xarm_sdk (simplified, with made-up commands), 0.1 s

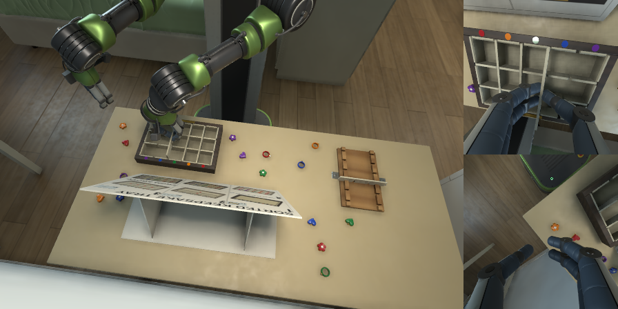R 323 -381 114, -1 0 -100, 53 85 0, 22, tips 0 -20 146, 12 19 146, -12 19 146. L 389 -153 64, -7 11 -99, 1 -99 -11, 0, tips 0 9 144, 12 -6 146, -12 -7 146. Base. Camera 797 56 730, -48 -3 -88, -11 99 3
right.set_servo_cartesian([323.4, -381.0, 114.1, -180.0, -0.4, 147.7])
right.set_gripper_position(149)
right.move_thumb(0.0, -20.1, 145.7)
right.move_index(11.5, 19.1, 146.4)
right.move_middle(-11.5, 19.1, 146.4)
left.set_servo_cartesian([389.3, -153.5, 64.4, -173.4, 3.7, 0.9])
left.set_gripper_position(0)
left.move_thumb(0.0, 8.6, 144.3)
left.move_index(11.5, -5.9, 146.3)
left.move_middle(-11.5, -7.1, 146.1)
base.move(0.0, 0.0, 0.0)

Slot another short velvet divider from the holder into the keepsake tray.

right.set_servo_cartesian([323.5, -381.2, 113.9, -180.0, -0.4, 147.7])
right.set_gripper_position(150)
right.move_thumb(0.0, -19.6, 145.7)
right.move_index(11.5, 19.2, 146.4)
right.move_middle(-11.5, 19.2, 146.4)
left.set_servo_cartesian([389.2, -154.3, 58.8, -173.4, 3.7, 0.9])
left.move_thumb(0.0, -8.5, 136.3)
left.move_index(11.5, 11.6, 136.7)
left.move_middle(-11.5, 8.9, 138.2)
base.move(0.1, 0.0, 0.0)
